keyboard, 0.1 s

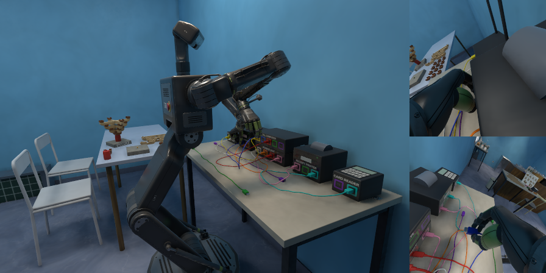R 245 259 1047, 18 98 -3, 17 -6 -98, 9, tips 15 34 124, 25 59 126, 6 58 125, -10 43 56, -22 42 50. L 213 399 1431, 10 99 14, 47 7 -88, 8, tips 15 -33 125, 23 -59 126, 7 -54 125, -10 -43 56, -22 -42 51. Base. Camera 444, -1 24 97, 100 5 0

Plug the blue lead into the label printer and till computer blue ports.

R> d1 x9 L> a4 j1 x8 thumb -1 12 5 index 1 -9 3 middle 1 -10 3 ring 0 -1 3 little -1 -1 2 B 0 0 -0.1
